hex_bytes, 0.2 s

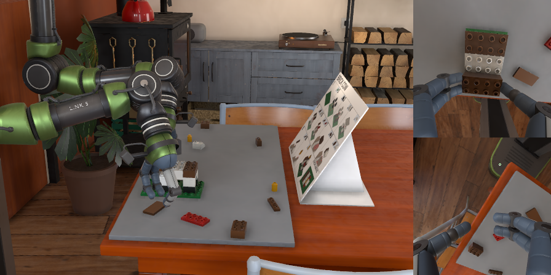R -96 492 1008, -1 100 0, -51 0 86, 34, tips 0 -26 130, 12 25 131, -12 25 130. L -108 517 1300, 1 100 3, -11 3 -99, 57, tips 0 36 137, 12 -38 139, -12 -38 139. Base. Camera 610, 0 33 95, 100 0 0

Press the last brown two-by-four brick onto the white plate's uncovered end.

800800800800800800B9C80080080080080080080080080080480085F800800800AA7800800800800800800800800800800800800
